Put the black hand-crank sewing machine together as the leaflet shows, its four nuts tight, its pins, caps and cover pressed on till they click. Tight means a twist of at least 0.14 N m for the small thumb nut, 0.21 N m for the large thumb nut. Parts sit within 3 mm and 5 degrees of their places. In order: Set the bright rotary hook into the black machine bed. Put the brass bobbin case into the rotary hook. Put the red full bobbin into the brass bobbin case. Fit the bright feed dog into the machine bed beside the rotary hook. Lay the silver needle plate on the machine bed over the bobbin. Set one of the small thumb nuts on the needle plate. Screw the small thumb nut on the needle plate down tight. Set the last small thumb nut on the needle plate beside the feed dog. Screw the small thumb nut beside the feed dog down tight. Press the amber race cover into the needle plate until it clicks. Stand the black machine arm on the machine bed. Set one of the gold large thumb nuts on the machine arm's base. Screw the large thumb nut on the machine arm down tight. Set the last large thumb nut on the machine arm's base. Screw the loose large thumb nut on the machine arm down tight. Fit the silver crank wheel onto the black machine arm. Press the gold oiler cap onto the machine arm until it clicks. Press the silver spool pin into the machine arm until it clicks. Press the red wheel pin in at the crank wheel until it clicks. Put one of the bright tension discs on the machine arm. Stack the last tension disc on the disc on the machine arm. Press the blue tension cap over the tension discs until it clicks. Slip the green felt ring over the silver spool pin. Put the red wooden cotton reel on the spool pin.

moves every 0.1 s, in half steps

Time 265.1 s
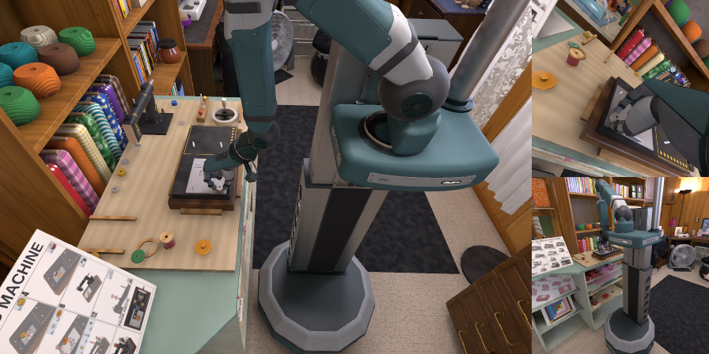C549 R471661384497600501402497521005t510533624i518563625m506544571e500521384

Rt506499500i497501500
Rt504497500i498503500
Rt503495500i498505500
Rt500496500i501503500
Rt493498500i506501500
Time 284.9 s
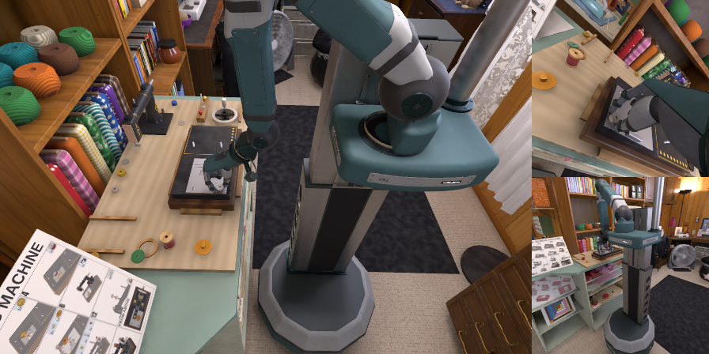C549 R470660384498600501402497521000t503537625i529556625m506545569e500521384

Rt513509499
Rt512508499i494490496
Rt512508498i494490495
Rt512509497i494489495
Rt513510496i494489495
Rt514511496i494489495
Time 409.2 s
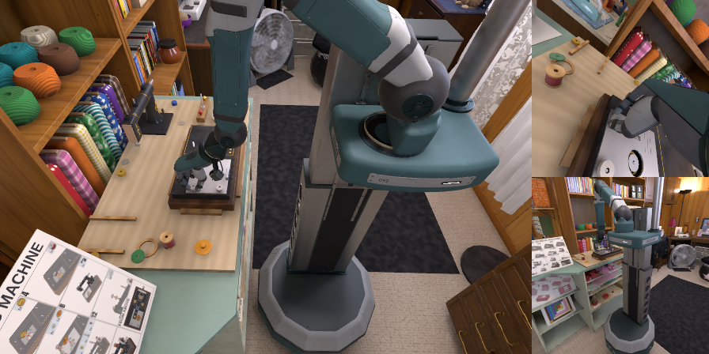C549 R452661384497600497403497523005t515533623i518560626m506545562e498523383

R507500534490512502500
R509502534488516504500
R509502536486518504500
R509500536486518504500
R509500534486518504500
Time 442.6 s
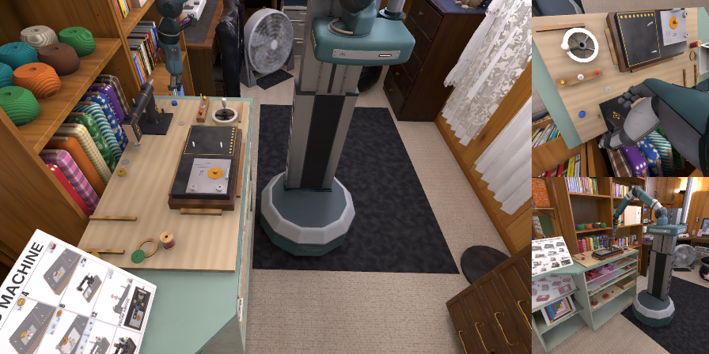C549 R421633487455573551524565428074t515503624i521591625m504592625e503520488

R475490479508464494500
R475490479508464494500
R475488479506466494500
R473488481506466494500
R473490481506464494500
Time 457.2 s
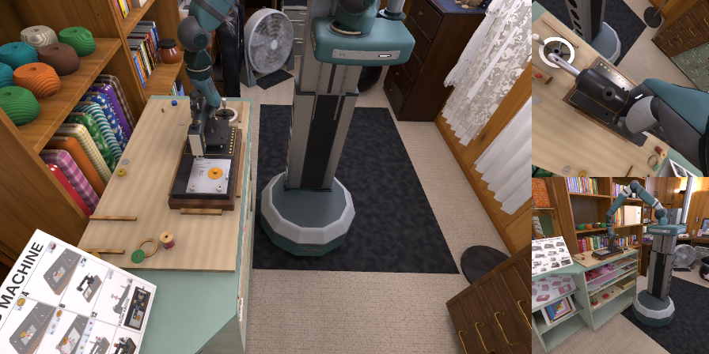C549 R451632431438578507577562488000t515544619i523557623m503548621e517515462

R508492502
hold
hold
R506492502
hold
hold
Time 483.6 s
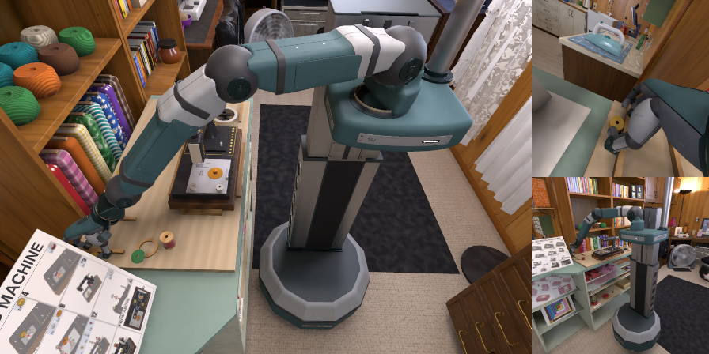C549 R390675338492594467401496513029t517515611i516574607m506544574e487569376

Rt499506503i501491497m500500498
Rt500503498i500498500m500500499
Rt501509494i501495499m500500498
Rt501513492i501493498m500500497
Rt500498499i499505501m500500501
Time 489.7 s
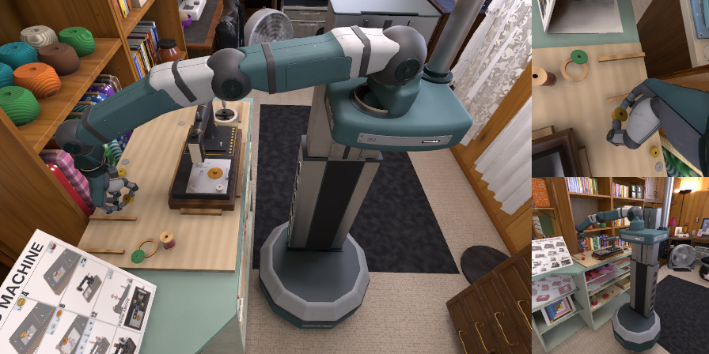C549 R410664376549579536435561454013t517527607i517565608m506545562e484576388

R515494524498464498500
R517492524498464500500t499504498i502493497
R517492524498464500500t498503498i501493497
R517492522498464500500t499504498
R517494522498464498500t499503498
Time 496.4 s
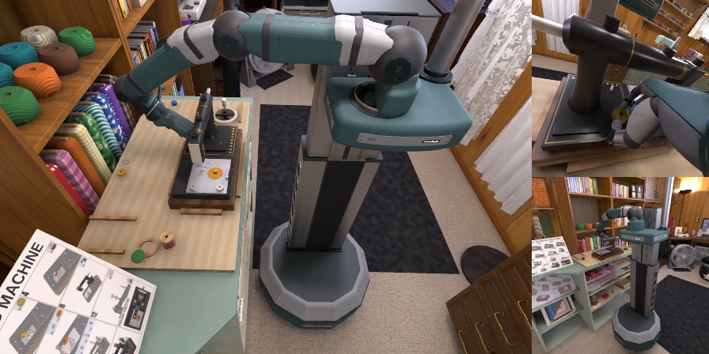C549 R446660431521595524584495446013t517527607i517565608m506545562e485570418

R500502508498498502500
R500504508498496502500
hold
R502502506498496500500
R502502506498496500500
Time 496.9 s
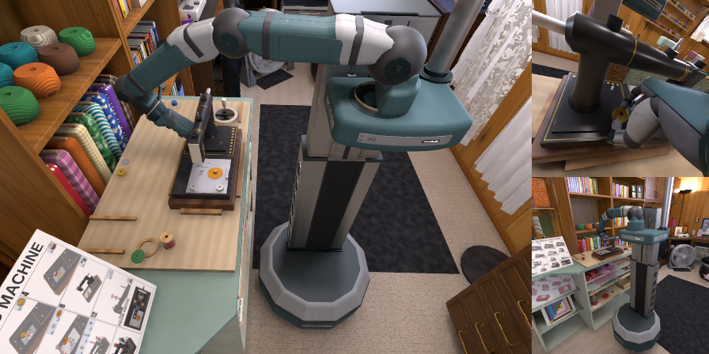C549 R446660431519596522585495448013t517527607i517565608m506545562e485569418

R500502506498496502500
hold
R500502508498498502500
R500502508
R500502506498498500500
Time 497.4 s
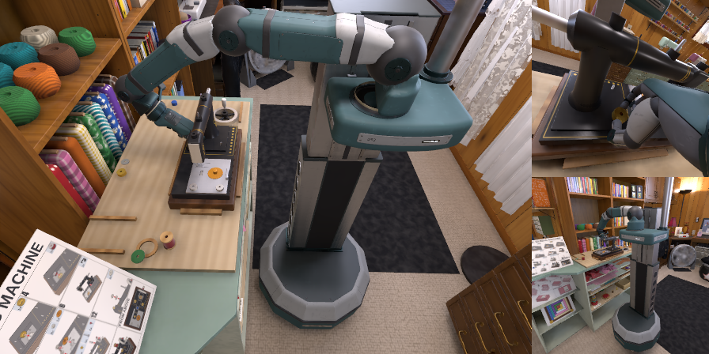C549 R445660431518596521586495450013t517527607i517565608m506545562e485568418

hold
hold
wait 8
R500504508
R500506508500500498500
R500506508
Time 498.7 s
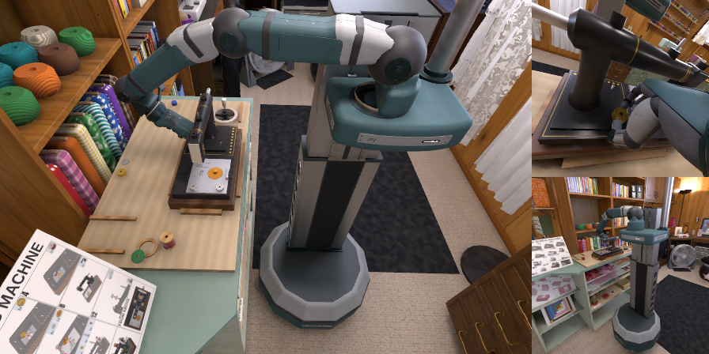C549 R445661430519596521587494450013t517527607i517565608m506545562e485569418

R500508506
R500508506
R502508508
R502508508
R500510508
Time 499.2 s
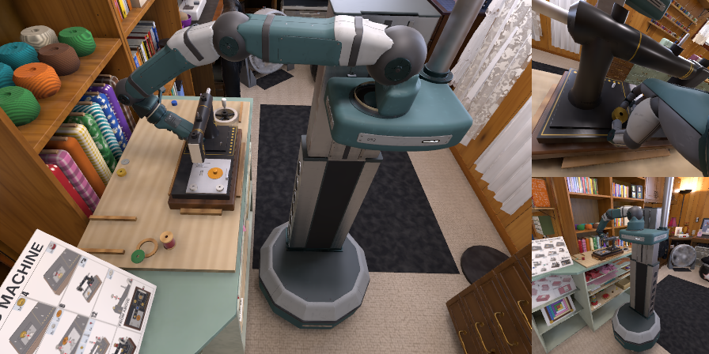C549 R445662430519596521587494450013t517527607i517565608m506545562e485571418

R500510508
R502510508
R502502508t499505498i502492497
hold
hold
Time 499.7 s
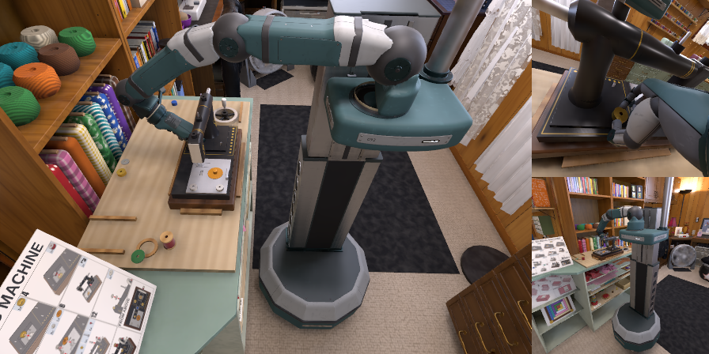C549 R445663430519596521587494450013t517527607i518565608m506545562e485571418

Rt499505497
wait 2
Rt500506497i501491496
Rt500507496i501490495
Rt500509496i502489494
Rt500510496i502488494
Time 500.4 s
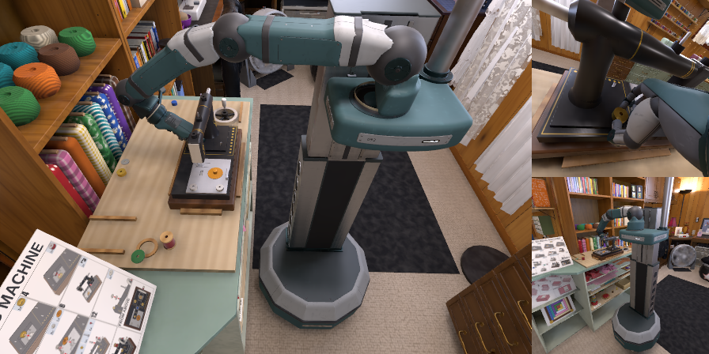C549 R445663430519596521587494450013t517527607i518565608m506545562e485571418

hold
hold
Rt500510495
R502504508500500498500
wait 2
Rt501508497i501492497m500500501
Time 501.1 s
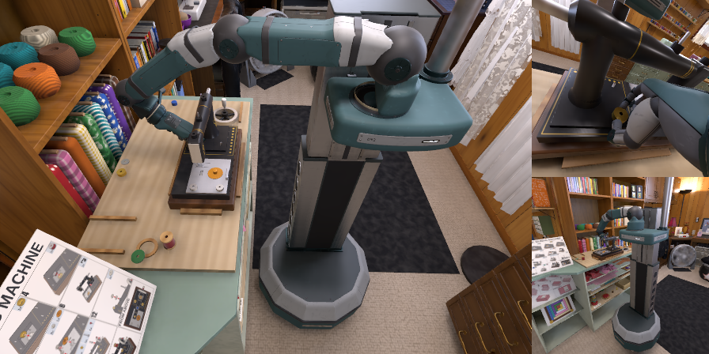C549 R445663430519596521586494450013t516527607i518565608m506545562e485572418

Rt500500499i500502499m500500502
Rt500497500i501505500m500500503
Rt497497500i504504500
Rt492499500i508501500m500500502
Rt488502500i511497500m500500502
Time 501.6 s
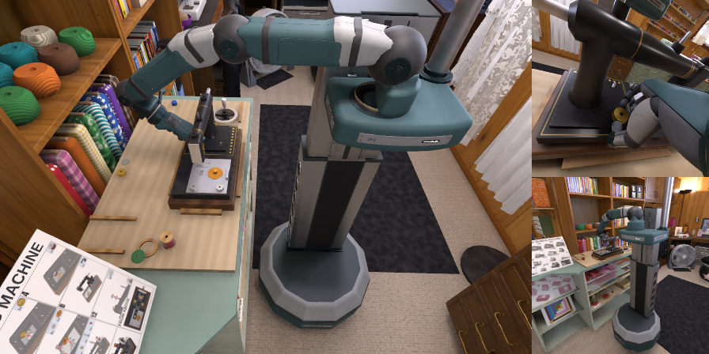C549 R446663430519596521586493450017t514525607i522569608m506545565e485572418

Rt488503500i510496500
Rt494505500i504494500m500500502
Rt501509499i498491498
Rt507512497i494489496
Rt509510498i494491496
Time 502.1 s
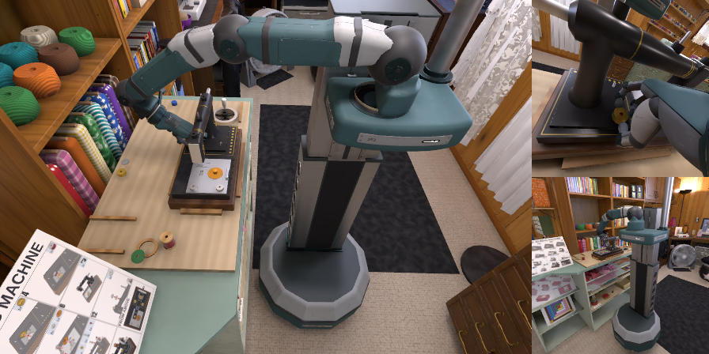C549 R445663430519596521586493450008t504530607i529561608m506545568e485572418

Rt509508498m500500501
hold
Rt509508497i495492496
Rt510508496i495492496
Rt510508495i494492495
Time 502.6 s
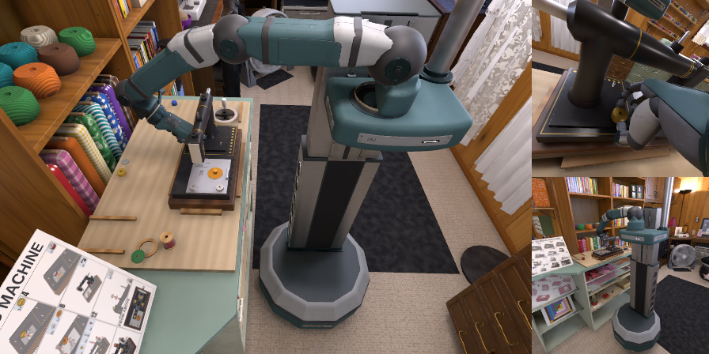C549 R445663430519596521587494450008t508531608i525563608m506545569e485572418

Rt510508495
R504504510t510508495i496491496
hold
Rt505498498i498500500
Rt503498498i499503500
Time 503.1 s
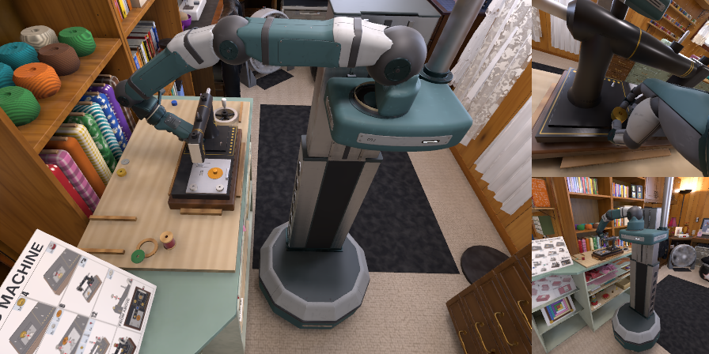C549 R445663430520596521587493450012t517527608i518564607m506545569e485572418

Rt502497499i499505501
Rt499498499i501504500
Rt494499499i506502500
Rt488501500i511499500
Rt486503500i512496500
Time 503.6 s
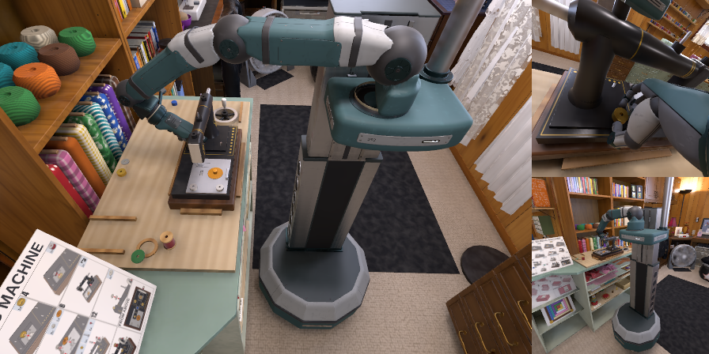C549 R446663430519596521586493450017t512525606i523569608m506545569e485572418

Rt491504500i508495500
Rt498508499i501492499
Rt505511498i495489497
Rt508513497i494488496
Rt509509498i495492497
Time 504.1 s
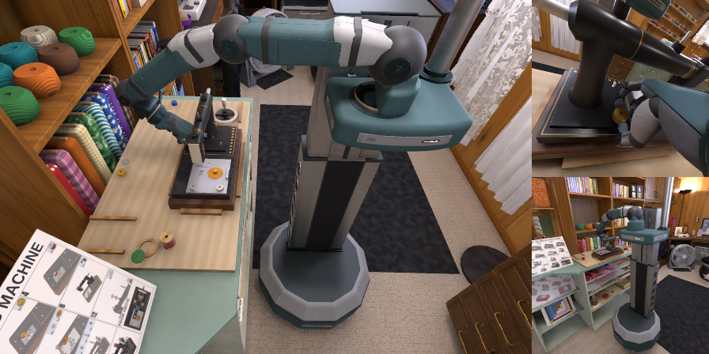C549 R445663430519596521586493450007t505531607i528561608m506545569e485572418

hold
Rt509508497i494493496
Rt509508496
Rt509508495i494492495
Rt510508495i495492495
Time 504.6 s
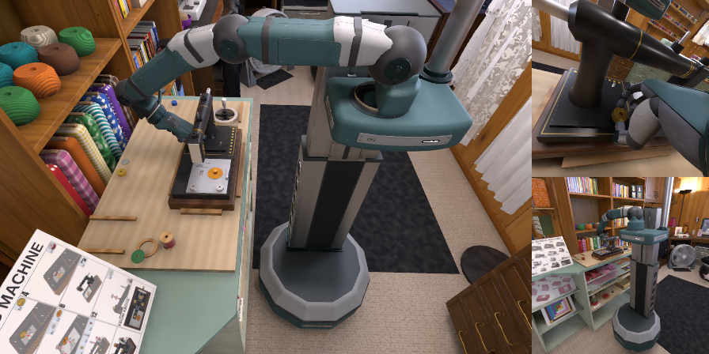C549 R445663430519596521587493450009t510530608i524564609m506545569e485572418

Rt509509494i495491495
Rt508510494
Ri499491496
Rt501499498i499502501
Rt501497498i499505501
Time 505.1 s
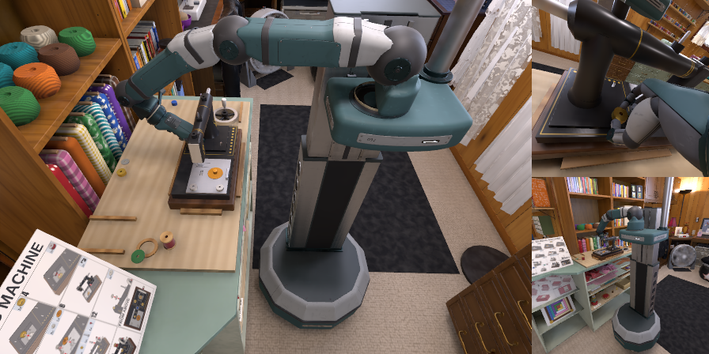C549 R445663430520596521587493450012t518527608i518564607m506545569e485572418

Rt500497499
Rt496498499i504504500
Rt490500500i509500500
Rt486503500i513497500
Rt488504500i510495500
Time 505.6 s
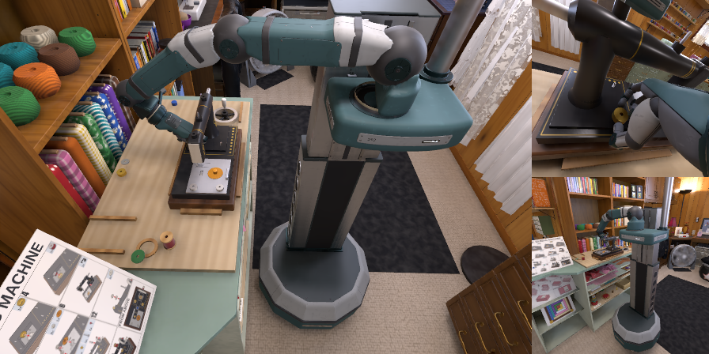C549 R446663430519596521586493450016t509525607i525568608m506545569e485572418

Rt495506499i504493499
Rt503510498i498490497
Rt507512497i494488496
Rt509509498
Ri495493497
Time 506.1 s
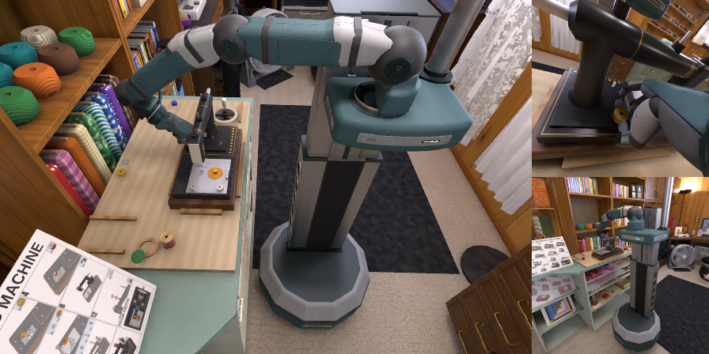C549 R445663430519596521586493450006t505532607i529560608m506545569e485572418

Rt509507497i495493496
Rt509508497i494493496
Rt509508496i494493496
Rt510507495i494492495
Ri495491495
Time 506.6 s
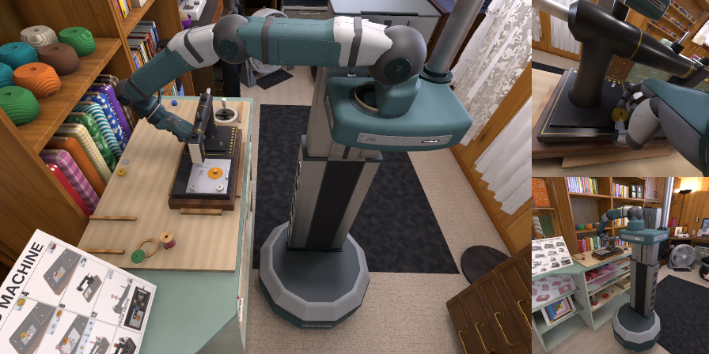C549 R445663430519596521586493450009t510530608i524564609m506545569e485572418

Rt508509494
Rt506510494i498491496
Rt502499498i498501500
Rt502498498i499504501
Rt501497498i499506501
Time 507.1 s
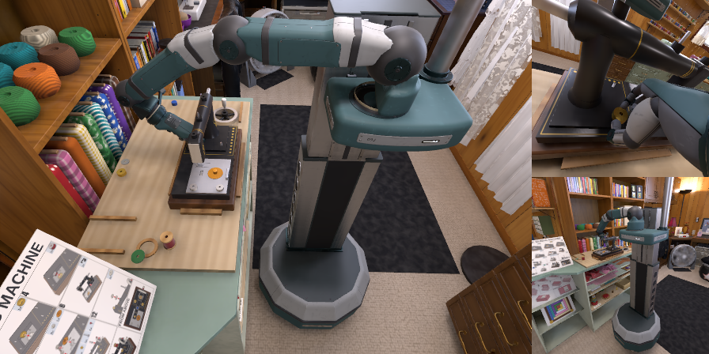C549 R445663430520596521586493450013t517527608i517565608m506545569e485572418

Rt498498499i502505501
Rt492499500i507502500
Rt488501500i512498500
Rt487503500i512495500
Rt492505499i507494499
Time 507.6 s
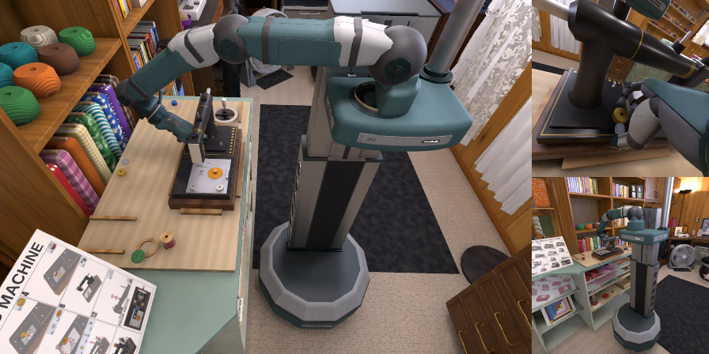C549 R446663430519596521586493450016t507526607i528568608m506545569e485572418

Rt500508499i500491498
Rt506512498i495489496
Rt508512497i494489496
Rt508508498i495493497
Rt509507498i495493497
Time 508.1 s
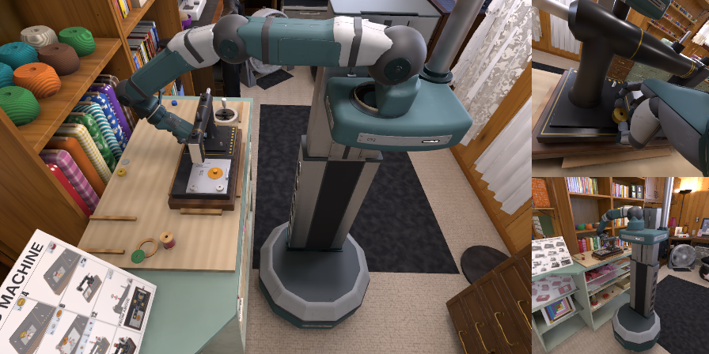C549 R445663430519596521586493450006t506532607i529560608m506545569e485572418

Rt509507497i494493496
Rt509507496i494493496
Rt509507495i494493495
Rt510508495i495492495
Ri496491496
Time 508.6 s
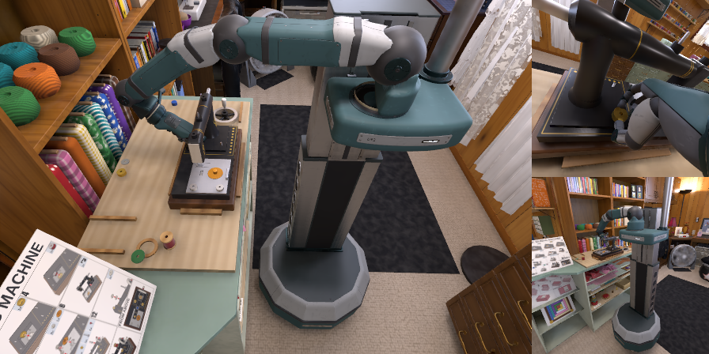C549 R445663430519596521586493450010t513530608i522564608m506545569e485572418

Rt507509494
Rt506510494
Rt502498498i499503501
Rt501496499i498506501
Rt499497499i499506501
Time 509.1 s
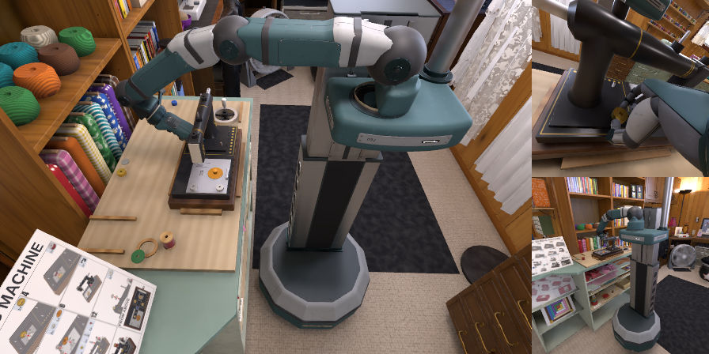C549 R445663430520596521586493450013t518527608i518565608m506545569e485572418

Rt494499499i504503500
Rt489501500i510499500
Rt486503500i513496500
Rt490504500i510495500
Rt497507499i503493499
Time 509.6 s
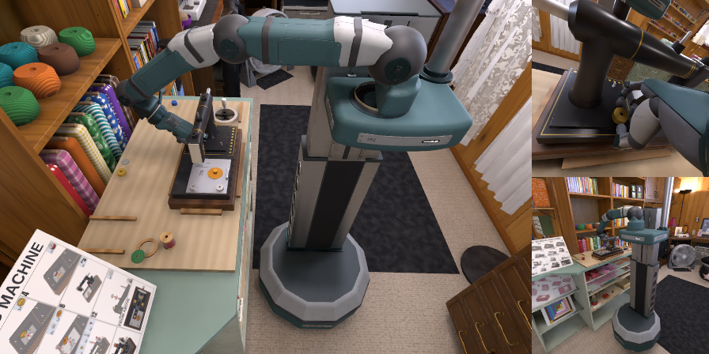C549 R446663430519596521586493450014t505527607i530566608m506545569e485572418

Rt504510498i496490497
Rt507512497i493488496
Rt508509498i495492497
Rt508507498
Rt509507497i496493496
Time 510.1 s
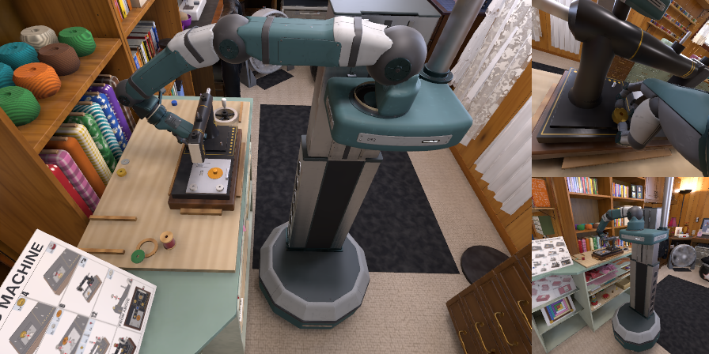C549 R445663430519596521586493450007t506531607i527561608m506545569e485572418

Rt509508496i495493495
Rt509507496i494493496
Rt510507495i494492495
Rt509508495i495492496
Rt508509494
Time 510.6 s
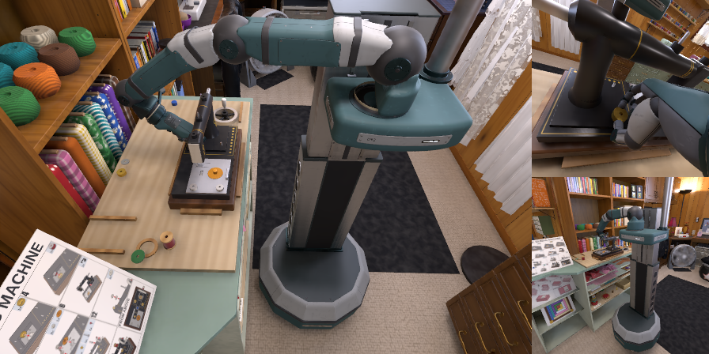C549 R445663430520596521586493450010t514529609i520564608m506545569e485572418

Rt507510494
Rt502498498i498502500
Rt502497498i499505500
Rt501497499i499506501
Rt497498499i503504500
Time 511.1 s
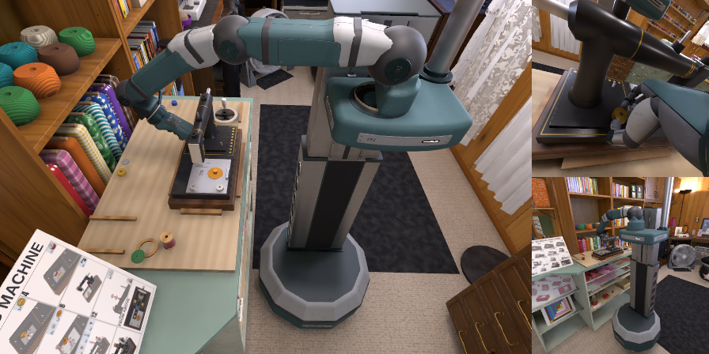C549 R446663430520596521586493450016t518525607i517568608m506545569e485572418

Rt491500500i508501501
Rt486502500i512497500
Rt487503500i511495500
Rt493505499i505494499
Rt501509499i498491498
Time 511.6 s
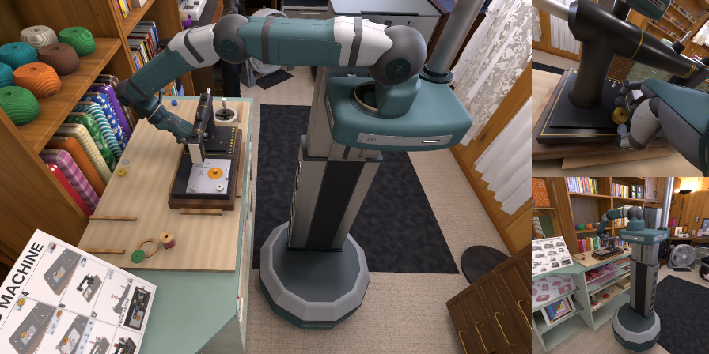C549 R446663430519596521586493450013t503527607i531565608m506545569e485572418

Rt507512497i494489496
Rt509510498i494490496
Ri496493497
Rt509507498i496493497
Rt509507497i496493496
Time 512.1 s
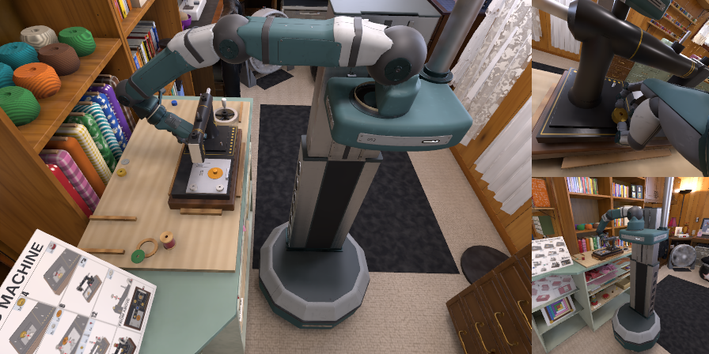C549 R445663430519596521587494450007t507531607i527561608m506545569e485572418

R502504508t509508496i494493496
Rt509507495
Rt509508495i494492496
Rt508508495
Rt508509494
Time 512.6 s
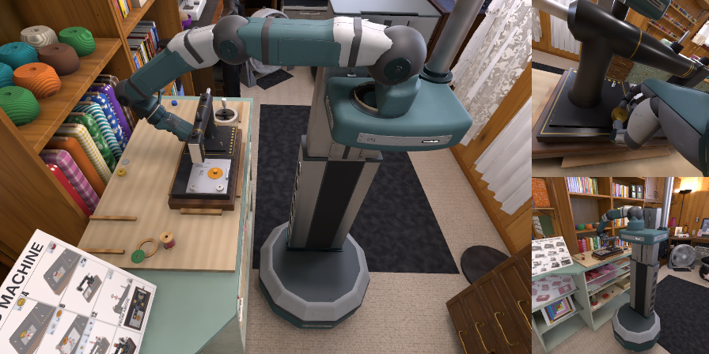C549 R445663430520596521586493450011t515529609i519564608m506545569e485572418

Rt503499498i498501500
Rt502498498i499504500
Rt501497499i498506501
Rt499497499i501505500
Rt494499499i506502500
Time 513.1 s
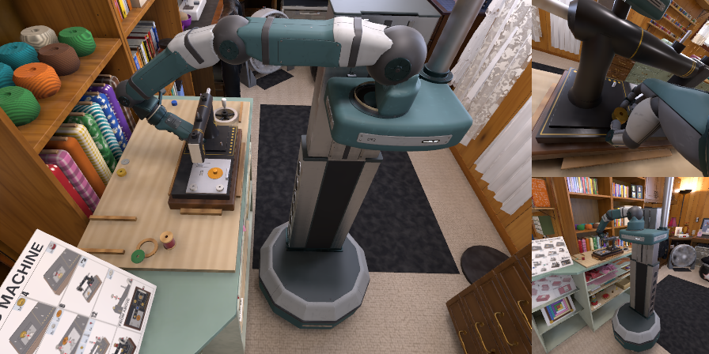C549 R446663430520596521586493450017t518525607i517569608m506545569e485572418

Rt488501500i511498500
Rt486503500i512495500
Rt490504500i508494500
Rt498508499i501492499
Rt505511498i495490497
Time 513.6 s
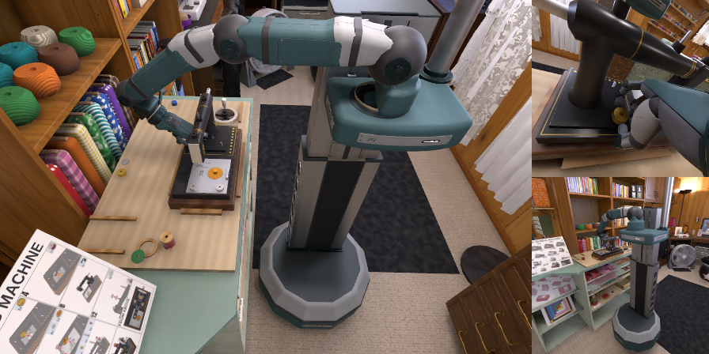C549 R446663430519596521586493450010t503529607i530563608m506545569e485572418

Rt508512497i494489496
Rt508508498i495492497
Rt509507498
Rt509507497i495493496
Rt509507496i495493495
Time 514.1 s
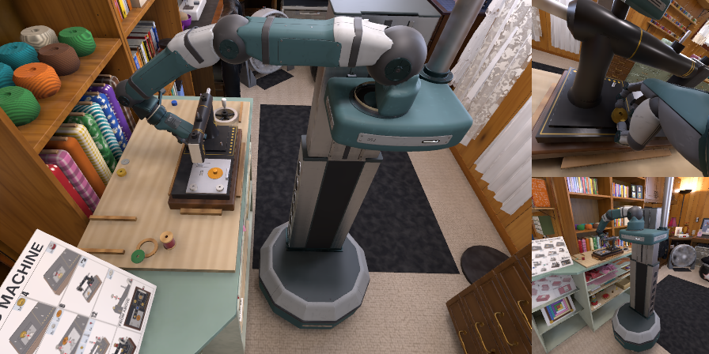C549 R445663430519596521587494450007t508531608i527561608m506545569e485572418

Rt509507495i494493495
Rt510507495
Rt509508495i495491496
Rt508509495
Ri498491496
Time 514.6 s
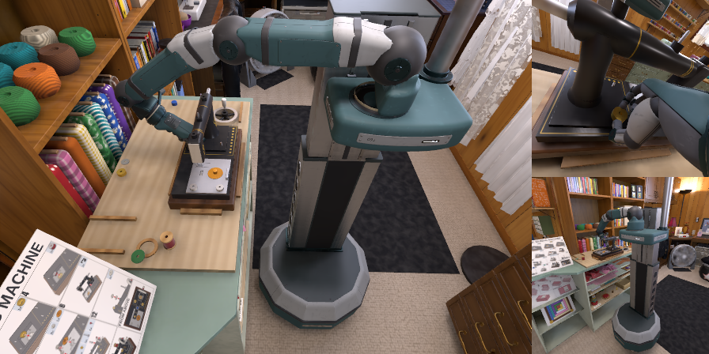C549 R445663430520596521587493450011t516529609i519564608m506545569e485572418

Rt502498498i498502500
Rt502497498i499506501
Rt500497498
Rt496498499i504504500
Rt490500500i509500500
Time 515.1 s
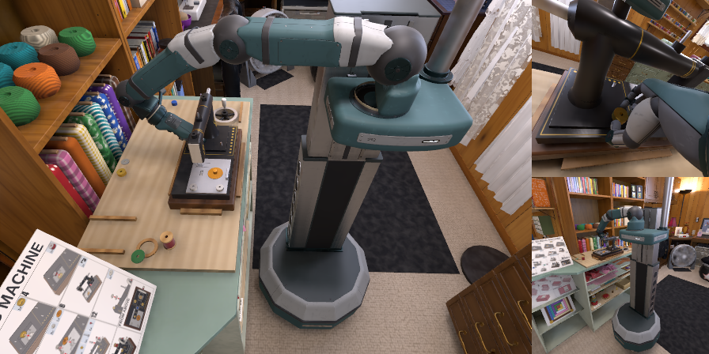C549 R446663430520596521586493450017t518525607i517569608m506545569e485572418

Rt486502500i512496500
Rt488504500i510495500
Rt495506499i504493499
Rt503510498i498491497
Rt507512497i494488496
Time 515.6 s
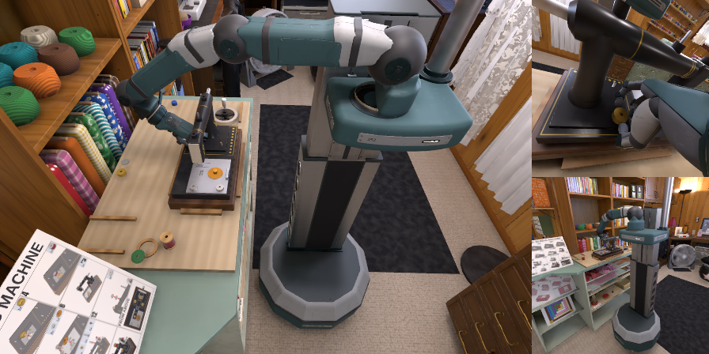C549 R446663430519596521586493450008t504530606i529562607m506545569e485572418

Rt509509499i495491497
Rt508507498
Rt508507498i495493496
Rt509507497
Rt509507496i494493495
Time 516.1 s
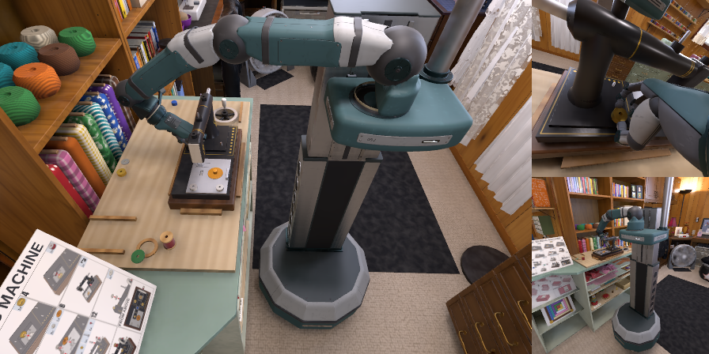C549 R445663430519596521587494450007t508531607i527562608m506545569e485572418

Rt510507495i494493495
Rt510508495i494492495
Rt509508495i496491496
hold
Rt502498498i498501501
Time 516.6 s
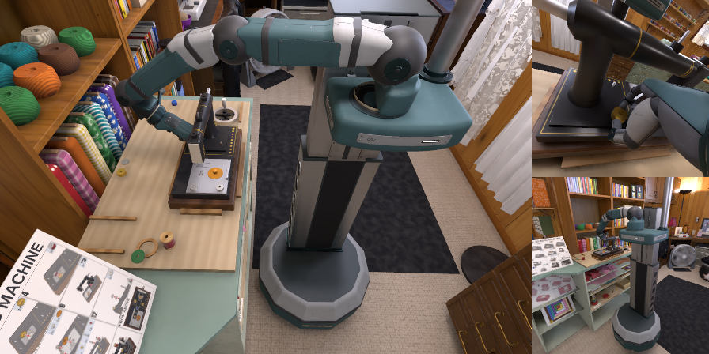C549 R445663430520596521587493450011t517528609i519564607m506545569e485572418

Rt501497498i498504501
Rt501497498i498506501
Rt498498499i501505500
Rt493500500i507501500
Rt487502500i512498500
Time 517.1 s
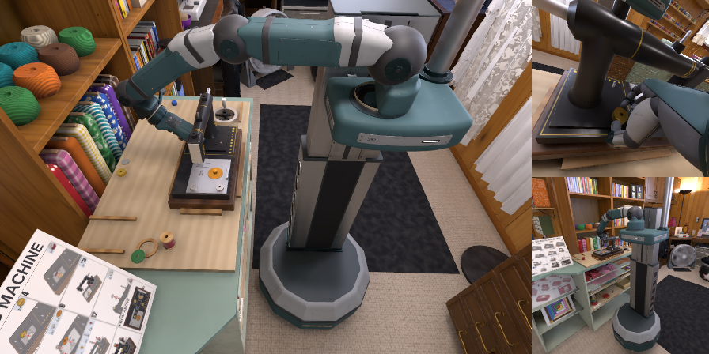C549 R446663430519596521586493450017t516525607i519570608m506545569e485572418

Rt487503500i513495500
Rt492504499i507494499
Rt500508499i500491498
Rt506512498i495489496
Rt507512498i494489496
